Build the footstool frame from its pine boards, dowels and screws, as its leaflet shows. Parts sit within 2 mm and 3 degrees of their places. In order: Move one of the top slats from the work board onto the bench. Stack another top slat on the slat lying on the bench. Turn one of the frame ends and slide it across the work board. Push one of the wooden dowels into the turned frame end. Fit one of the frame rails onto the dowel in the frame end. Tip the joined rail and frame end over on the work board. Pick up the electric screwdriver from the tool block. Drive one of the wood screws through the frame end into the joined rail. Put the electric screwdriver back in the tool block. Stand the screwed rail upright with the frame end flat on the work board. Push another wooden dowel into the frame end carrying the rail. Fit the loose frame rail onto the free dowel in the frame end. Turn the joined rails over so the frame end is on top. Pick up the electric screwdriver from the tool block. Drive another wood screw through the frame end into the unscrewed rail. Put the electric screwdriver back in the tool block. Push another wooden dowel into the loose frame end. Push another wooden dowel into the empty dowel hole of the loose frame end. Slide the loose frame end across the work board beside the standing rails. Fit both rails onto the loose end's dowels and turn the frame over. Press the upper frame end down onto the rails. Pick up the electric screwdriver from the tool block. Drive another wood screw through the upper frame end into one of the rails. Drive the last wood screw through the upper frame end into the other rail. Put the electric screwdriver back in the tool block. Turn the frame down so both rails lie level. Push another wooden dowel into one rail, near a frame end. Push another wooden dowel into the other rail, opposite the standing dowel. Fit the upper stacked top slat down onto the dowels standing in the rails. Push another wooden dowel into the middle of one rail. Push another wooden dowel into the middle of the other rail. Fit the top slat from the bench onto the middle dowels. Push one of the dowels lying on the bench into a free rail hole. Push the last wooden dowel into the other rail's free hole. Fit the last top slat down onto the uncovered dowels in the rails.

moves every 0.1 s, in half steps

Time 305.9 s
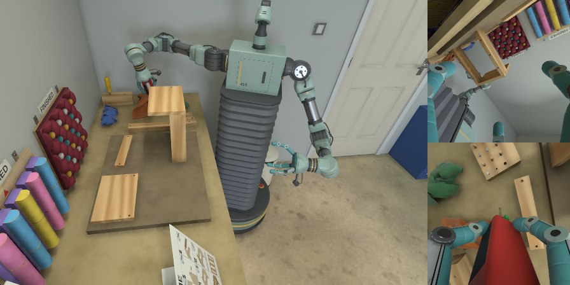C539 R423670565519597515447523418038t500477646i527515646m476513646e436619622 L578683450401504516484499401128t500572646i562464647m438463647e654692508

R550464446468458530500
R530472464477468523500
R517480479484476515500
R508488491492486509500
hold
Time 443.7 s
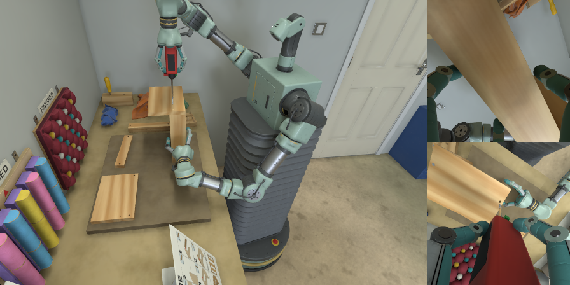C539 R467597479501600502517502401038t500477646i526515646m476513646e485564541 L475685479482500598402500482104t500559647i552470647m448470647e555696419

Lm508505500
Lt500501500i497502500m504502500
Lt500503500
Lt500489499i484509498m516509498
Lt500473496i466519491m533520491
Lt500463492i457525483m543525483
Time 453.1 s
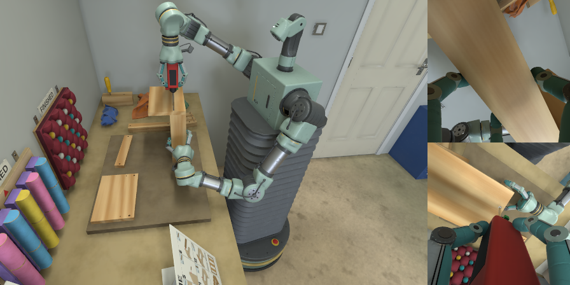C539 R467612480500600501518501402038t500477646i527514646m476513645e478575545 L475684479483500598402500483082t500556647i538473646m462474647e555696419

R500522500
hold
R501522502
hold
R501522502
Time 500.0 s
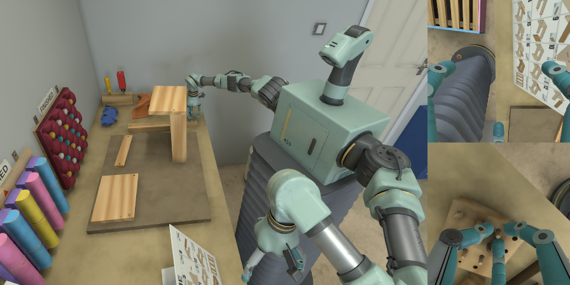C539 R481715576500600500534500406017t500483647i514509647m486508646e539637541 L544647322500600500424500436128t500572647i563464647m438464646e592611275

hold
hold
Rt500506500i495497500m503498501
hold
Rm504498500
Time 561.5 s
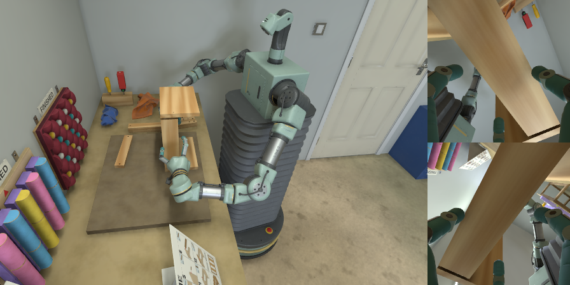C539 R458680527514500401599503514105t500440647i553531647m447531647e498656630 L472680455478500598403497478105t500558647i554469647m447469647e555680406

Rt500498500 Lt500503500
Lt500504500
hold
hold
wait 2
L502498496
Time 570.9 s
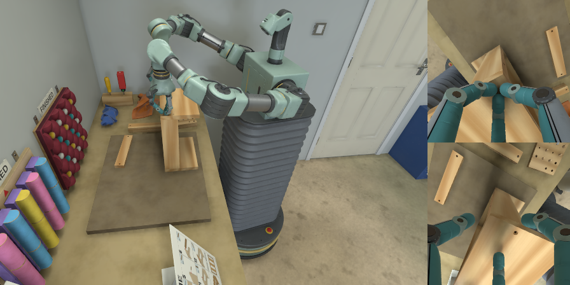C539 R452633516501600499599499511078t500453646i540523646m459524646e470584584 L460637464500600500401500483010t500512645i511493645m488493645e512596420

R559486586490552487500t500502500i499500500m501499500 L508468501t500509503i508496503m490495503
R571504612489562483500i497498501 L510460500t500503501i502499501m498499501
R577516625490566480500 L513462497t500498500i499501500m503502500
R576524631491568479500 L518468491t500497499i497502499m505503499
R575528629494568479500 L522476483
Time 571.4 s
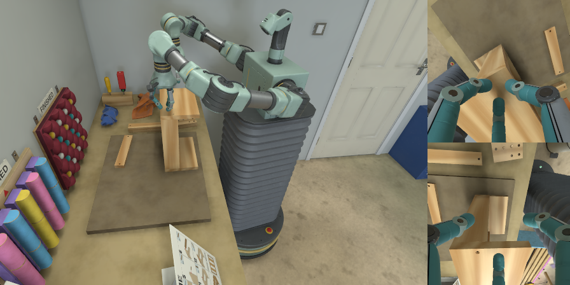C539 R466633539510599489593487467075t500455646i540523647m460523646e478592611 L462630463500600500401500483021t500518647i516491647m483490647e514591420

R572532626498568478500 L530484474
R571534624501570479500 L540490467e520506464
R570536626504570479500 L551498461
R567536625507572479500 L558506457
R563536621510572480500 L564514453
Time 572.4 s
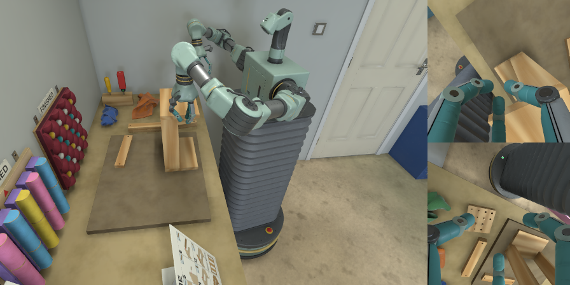C539 R492648590518596480513478403075t500455646i539523647m460523646e524618654 L483633447499600500401499483018t500517646i515491647m485491647e531597398

R536528591519572492500e588542523 L563532451
R532526587521572494500 L563534451
R528526582519572495500e583508512 L563536451
R524524577520572497500e585496512 L563536451
R522522571521572501500e579490507 L562538452
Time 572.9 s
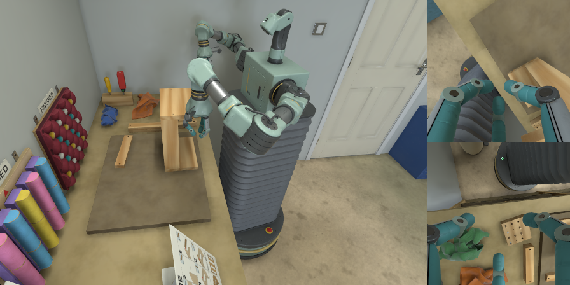C539 R499656612513598485453493412075t500455646i539523647m460523646e545624658 L498642435500600500401500483018t500517646i515491647m485491647e544604387

R517518565522572503500e566488504 L560536453
R513518559519572505500 L557536456
R510516553518572507500 L551532461
R506514544516568508500 L543528467
R504510535516564508500 L538522473500502500500
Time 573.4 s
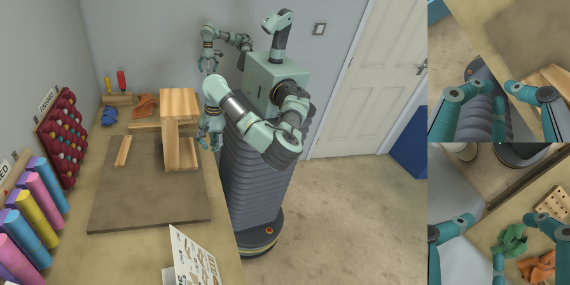C539 R501660626504600495414501450075t500455646i539523647m460523646e558624658 L509649426500600500401500483018t500517646i515491647m485491647e558610379

R503506523511552507500 L528518478
R503502513506540505500 L522512483
R502498506502524503500 L514508489
R501498502
hold
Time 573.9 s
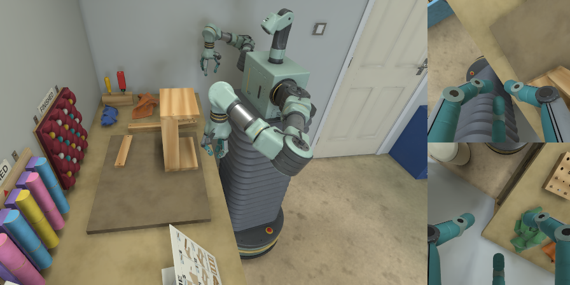C539 R501661629500600500403500476075t500455646i539523647m460523646e561626658 L513653423500600500401500484018t500517646i515491647m485491647e564612377

hold
R502498499500500500500 B500500501
B500500508
B499500521
B498501537
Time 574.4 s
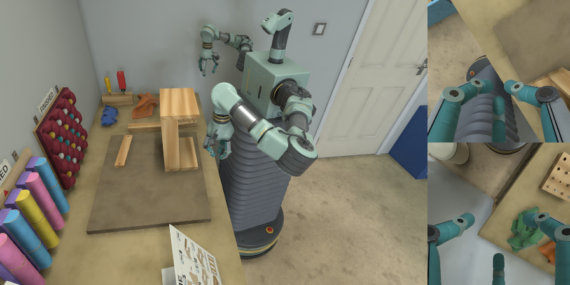C539 R497661626500600500404500473075t500455646i539523647m460523646e557626657 L517653421500600500402500480018t500517646i515491647m485492647e567612377

B497501551
B497501563
B497501572
B497502578
B496502579
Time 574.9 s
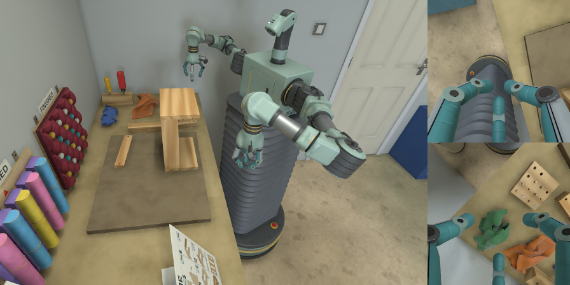C539 R476661604500600500413500451075t500455646i539523647m460523646e530626649 L543652408500600500409500458018t500517646i515491647m485491647e600612377

B496501577
B496501572
B497501564
B498501552
B499501538
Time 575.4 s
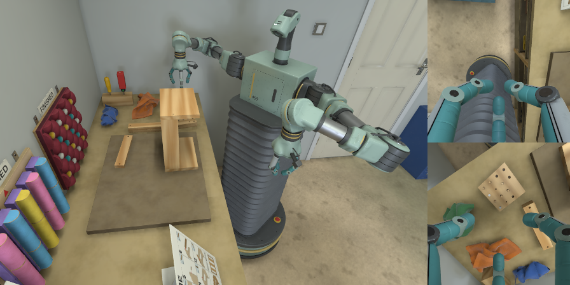C539 R463661581500600500425500434075t500455646i539523647m460523646e502626634 L569652403500600500420500440018t500517646i515491647m485491647e634612386

B499501522
B498499511
B494493513
B488485526
B481477543
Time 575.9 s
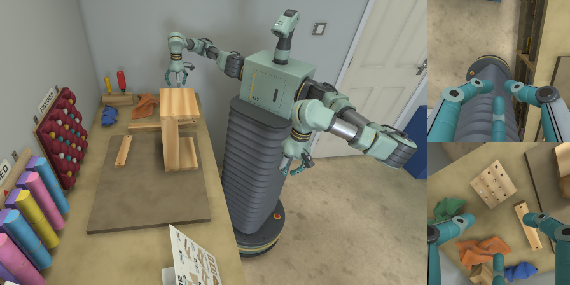C539 R458661573500600500431500428075t500455646i539523647m460523646e494626631 L579653406500600500425500434018t500517646i515491647m485492647e644612393

B475469557
B470463567
B467459575
B466457578
B466457579
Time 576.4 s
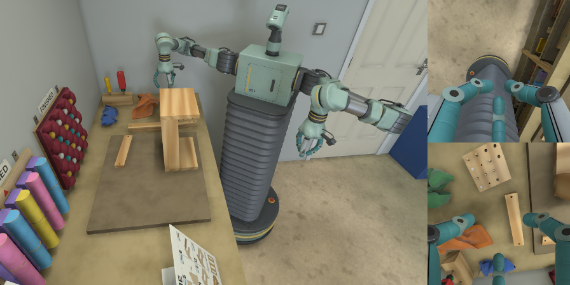C539 R443661567500600500450500413075t500455646i539523647m460523646e466626630 L601652433500600500443500418018t500517646i515491647m485492647e666612432

B468459575
B471463568
B476469557
B481477544
B487485529
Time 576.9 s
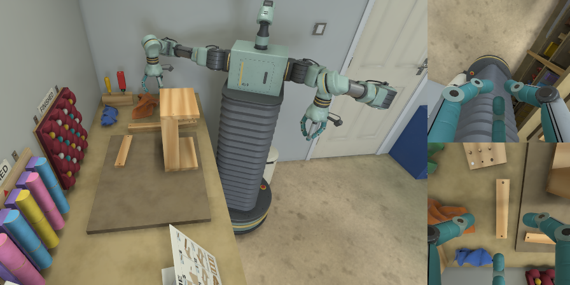C539 R431662557500600500469500405075t500455646i539523647m460523646e439626622 L612652458500600499461500408018t500517646i515491647m485492647e678612474

B494493513
hold
hold
hold
hold
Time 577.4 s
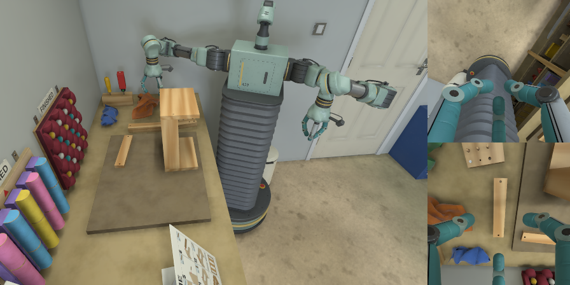C539 R431661554500600500470500405075t500455646i539523647m460523646e437626621 L614653458500600500462500407018t500517646i515491647m485492647e679612478

L499494508
hold
hold
hold
hold
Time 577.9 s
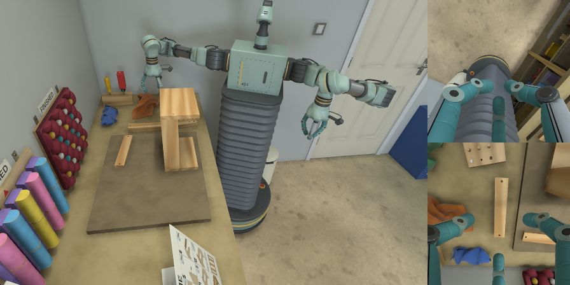C539 R431661555500600500470500405075t500455646i539523647m460523646e437626621 L613652459500600500462500407018t500517646i515491647m485492647e678612478

R487498500505508504500
R465498504509518505500
R429498510519530511500e481452479
R398498518524536514500
R375496534528540519500
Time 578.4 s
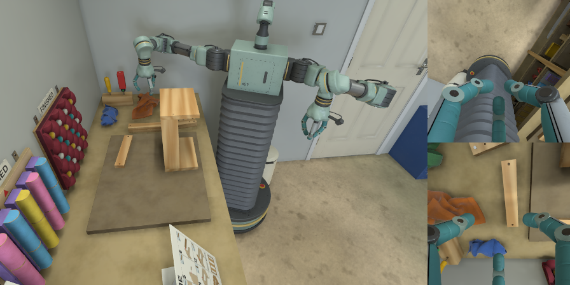C539 R420661557496599509456507411075t500455646i539523647m460523646e434619618 L614652459500600500462500407018t500517646i515491647m485492647e678612478

R364494550524540522500e488444479
R363490568517542522500
R368488585510540520500
R378486600502540516500e510476513
R387484613497540512500
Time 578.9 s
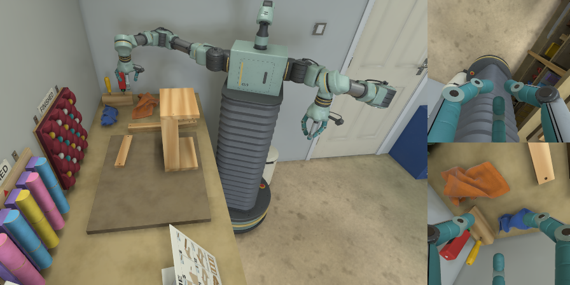C539 R388660574488596525427509432075t500455646i539523647m460523646e434611617 L613652459500600500462500407018t500517646i515491647m485492647e679612478

R398484623492540509500
R407484631488540507500
R417486638481538502500
R430486641477538500500
R446492633475534497500
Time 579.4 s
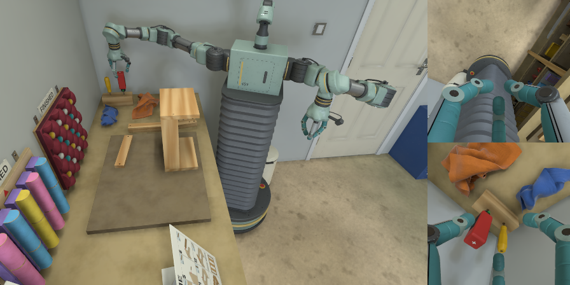C539 R368657602493599516410501456075t500455646i539523647m460523646e436609620 L613652459500600500462500407018t500517646i515491647m485492647e679612478

R461496619476530496500
R470502602478526494500
R479510587481524495500
R486520569485520494500
R494528545490514497500
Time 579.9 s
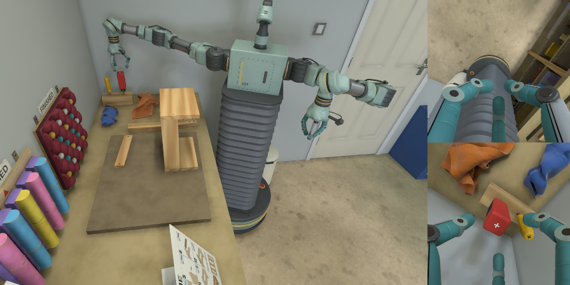C539 R363659621499600502404500473075t500455646i539523647m460523646e432609614 L613652459500600500462500407018t500517646i515491647m485492647e679612478

R499528521
R502518509
R504506505501502502500
hold
hold
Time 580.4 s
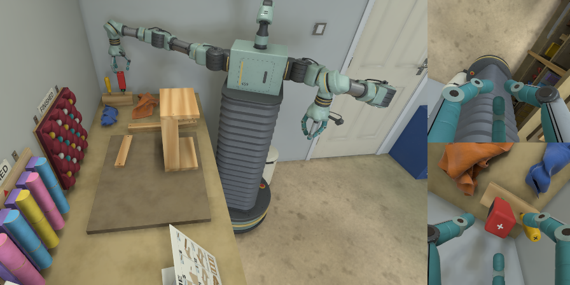C539 R362664623500600500403500476075t500455646i539523647m460523646e432611613 L613652459500600500462500407018t500517646i515491647m485492647e679612478

hold
hold
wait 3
R503514500
R503534500
R503562500499500498500e497546500
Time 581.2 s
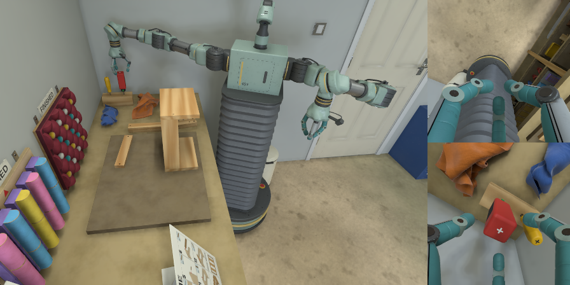C539 R362666623500600500403500476075t500455646i539523647m460523646e432613614 L613652459500600500462500407018t500517646i515491647m485492647e679612478

R502578503
R502588503
R502588503
R502576503
R503562500
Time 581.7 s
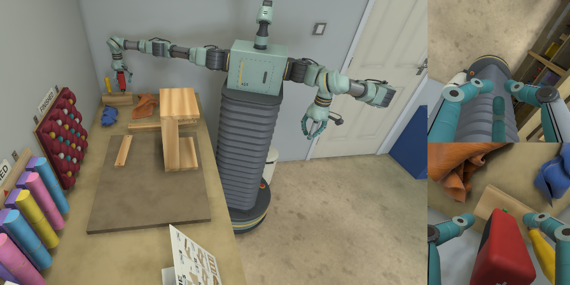C539 R362685624501600500403500476075t500455646i539523647m460523646e431625613 L613652459500600500462500407018t500517646i515491647m485492647e679612478

R503544500
R503532500
hold
hold
R503498500
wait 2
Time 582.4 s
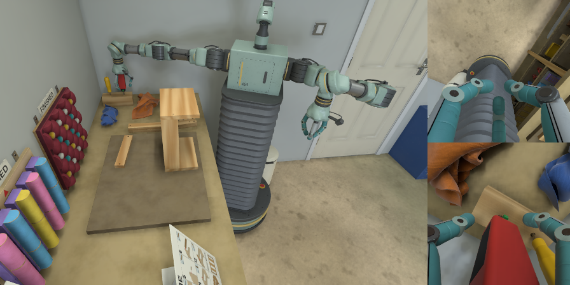C539 R362692623500600500403500476075t500455646i539523647m460523646e431629611 L613652459500600500462500407018t500517646i515491647m485492647e679612478

Rt500504500i496498500m504498500
Rt500505500
Ri496497500m504498500
Rt500505500i495497500m504498500
Rt500504500i495497500m504498500
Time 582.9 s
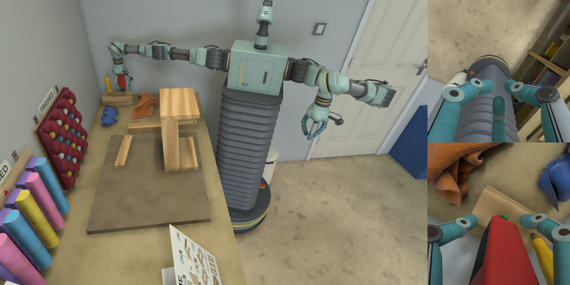C539 R362692623500600500403500476065t500460646i535520647m464521646e431629611 L613652459500600500462500407018t500517646i515491647m485492647e679612478

Rt500504500i495498500m504498500
Rt500504500i495497500m504498500
Rt500505500i495497500m504497500
Ri495497500m504497500
Rt500504500i495497500m504497500
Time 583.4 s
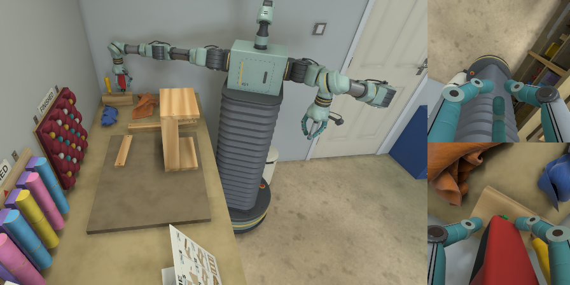C539 R362692623500600500403500476051t500467646i529517647m470517646e431629611 L613652459500600500462500407018t500517646i515491647m485492647e679612478

Rt500504500i500500499m504498500
Rt500504500i500500499m504498500
Rt500504500m504498500
Rt500504500m500501500
Rt500504500m499501500
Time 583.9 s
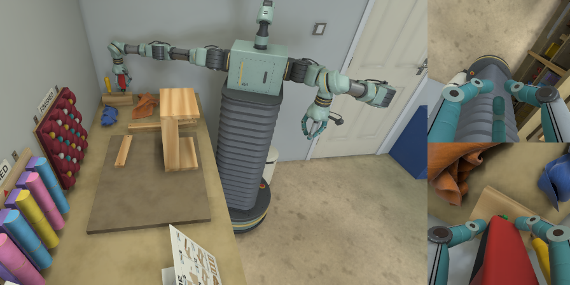C539 R362692623500600500403500476045t500472646i529516647m473515647e431629611 L613652459500600500462500407018t500517646i515491647m485492647e678612478

Rt500504500
Rt500501499i497499499m504498499
Rt500506498i490495497m510494497
Rt500510496i484491495m516491494
Rt500512495i483490493m517490493
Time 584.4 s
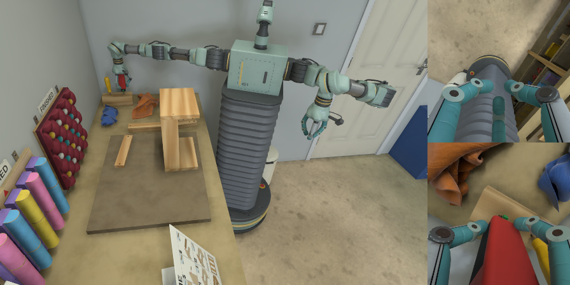C539 R362692623500600500403500476041t500475646i528515646m474514646e431629611 L613652459500600500462500407018t500517646i515491647m485492647e679612478

hold
R502498503i484492494
Rm516492493
hold
hold
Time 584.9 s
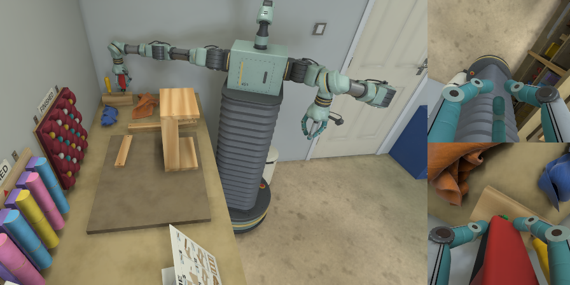C539 R362692623500600500403500476040t500475646i527515646m475514646e431629611 L613652459500600500462500407018t500517646i515491647m485492647e678612478

hold
Rt500514494i480490492m520490491
Rt500523488i469483483m531484482
Rt500527486i465481479m535482478
Rm535482478
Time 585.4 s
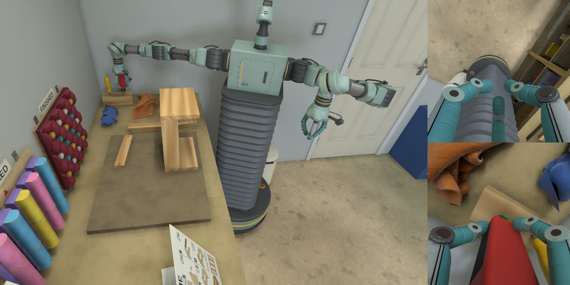C539 R362692624501600500403500476039t500476645i527514646m475513646e431629611 L613652459500600500462500407018t500517646i515491647m485492647e679612478

Rt500526486
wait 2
R501480502t500533479i458477468m542478467
R501462502t500534478i456476466m543477465
R503436500t500535477i456476465m544477464
R503418500i455477465
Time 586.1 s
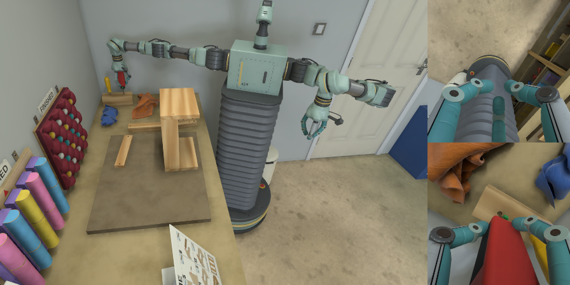C539 R362686624501600500403501476037t500477645i527513646m476513646e431626612 L613652459500600500462500407018t500517646i515491647m485492647e679612478

R504406502
R503406500
R503422500
R503442500
R503466500
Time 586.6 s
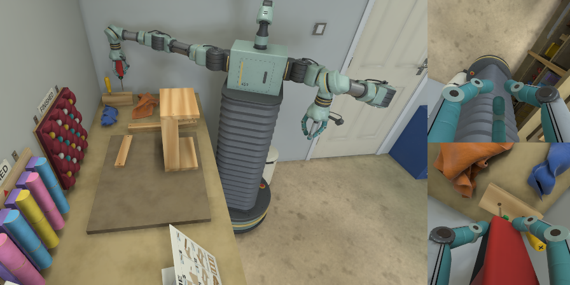C539 R362669623500600500403500476037t500477645i527514646m476513646e431615613 L613652459500600500462500407018t500517646i515491647m485492647e679612478

hold
hold
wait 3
R505494504
hold
hold
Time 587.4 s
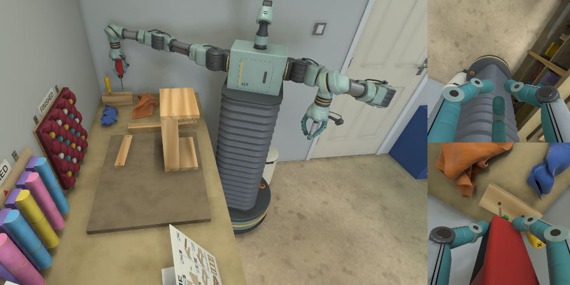C539 R362668623500600500403500476037t500477645i527514646m476513646e431614613 L613652459500600500462500407018t500517646i515491647m485492647e679612478

hold
R512484493502496496500
R522470480505492491500e498490501
R541448461508488484500e505474509
R554434443508486478500
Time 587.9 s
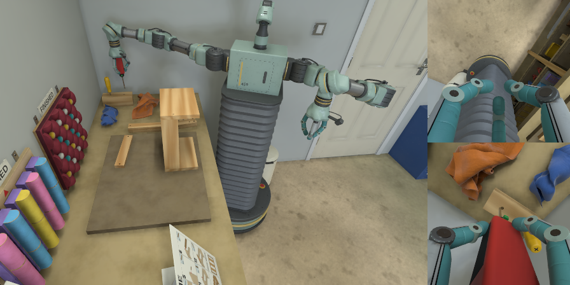C539 R366663619507600503404507471037t500477645i527514646m476513646e432613614 L613652459500600500462500407018t500517646i515491647m485492647e679612478

R572424426508484474500 L504498502
R585424417506482472500
R594432409503478475500e522436516
R600442404500476477500e526442518
R606456402497472482500e527452522
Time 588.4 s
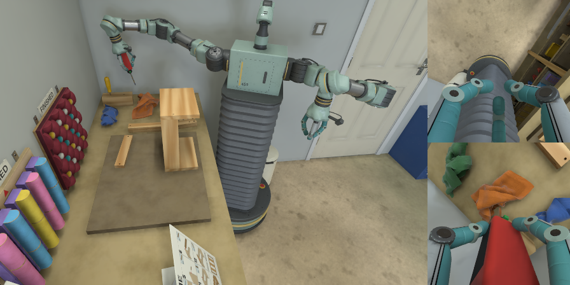C539 R385649600523597510413525458037t500477645i527514646m476513646e437600618 L613652459500600500462500407018t500517646i515491647m485492647e679612478

R610468400493468488500e527470525
R614482402489464493500
R614496402488462497500t500534478i455477465m545478464
R613512405484458502500
R613528407482454509500
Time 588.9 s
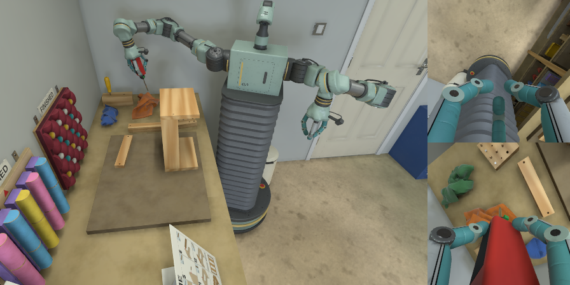C539 R409648579523597510430524433037t500477645i527514646m476513646e442599625 L613652459500600500462500407018t500517646i515491647m485492647e679612478

R611544411479448516500
R607556417479446522500e495590509
R596560428480448523500e492592503
R582558439482452522500e493584498 Le500498500
R557546459486460518500
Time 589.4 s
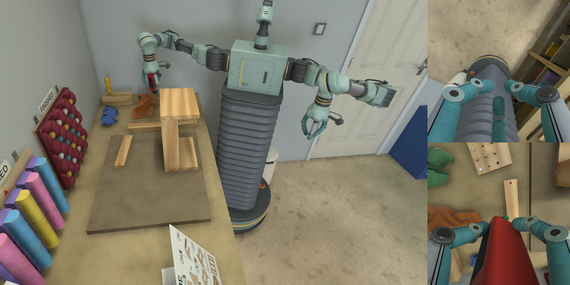C539 R430661562505600503458504409037t500477645i527514646m476513646e442617628 L613652459500600500462500407018t500517646i515491647m485492647e678612478

R536530475490470513500
R517512489
hold
hold
hold
hold
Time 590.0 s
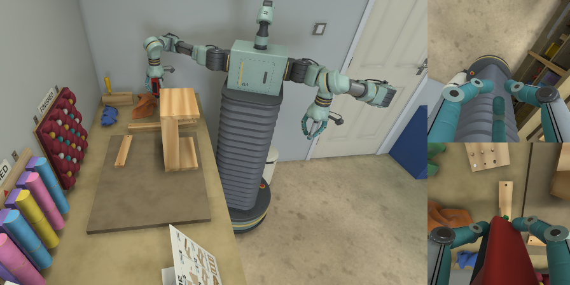C539 R432664560500600500467500405037t500477645i527514646m476513646e442621628 L613652459500600500462500407018t500517646i515491647m485492647e679612478

hold
R501496502t500533479i454478464
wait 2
B502502497
B507508487
R503494500 B515516471
B523525455
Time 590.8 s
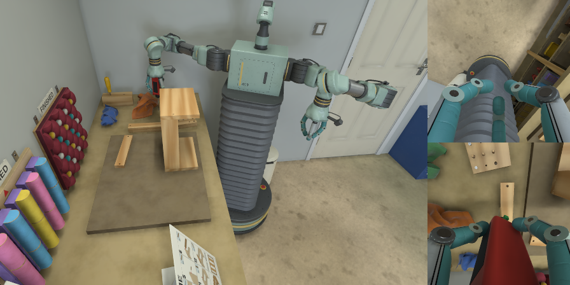C539 R434665562501600499464500407037t500477645i527514646m476513646e446621629 L611652455500600499459499409018t500517646i515491647m485492647e678612471

B531533442
B537539433
B542542426
B544544422
B544544421
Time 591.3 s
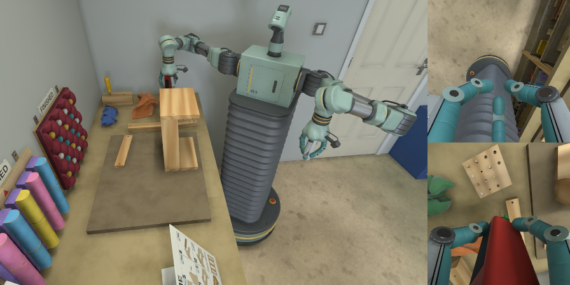C539 R451664569500600500444500417037t500477645i527514646m476513646e477621632 L599653424500600500439500420018t500517646i515491647m485492647e666612426

B542541424
B538537431
B532532441
B524526454
B516518468
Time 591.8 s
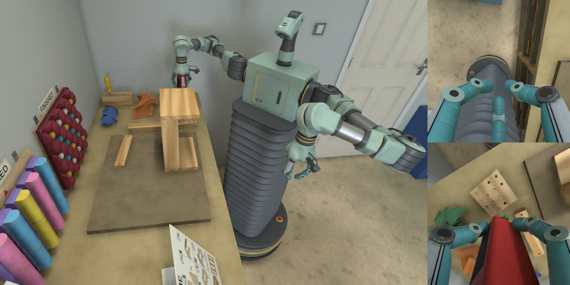C539 R467664572500600500427500432037t500477645i527514646m476513646e507621629 L579653398500600500423500436018t500517646i515491647m485492647e645612385

B508509484
B503504490
B503503483
Rt501533480i454477463m545479463 B506506466
B509509451
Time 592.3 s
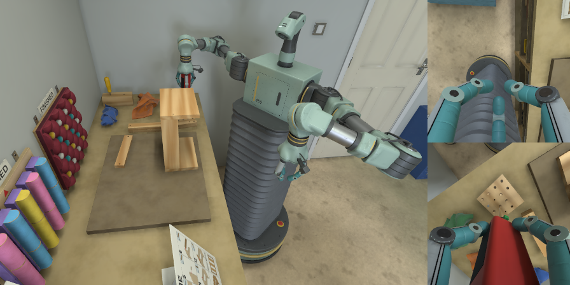C539 R472665578500600499422500438037t500477645i527514646m476513646e516621630 L571652396500600499419499442018t500517646i515491647m485492647e636612377

B512512439
B514514429
B515515423
B515515421
B515514422
